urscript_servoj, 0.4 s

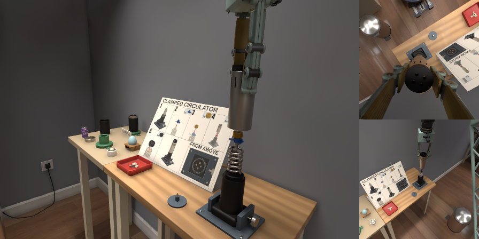R joints 26 33 90 0 58 -167, 757 -360 374, 0 0 -100, 63 78 0, 56. Torso joints 153. Camera 308 -610 395, 68 70 -23, 72 -69 3
servoj([0.4590, 0.5680, 1.5656, -0.0021, 1.0045, -2.9205])
rq_move(173)
set_torso([0.153])

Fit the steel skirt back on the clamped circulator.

servoj([0.4586, 0.5773, 1.5696, -0.0034, 0.9955, -2.9171])
rq_move(187)
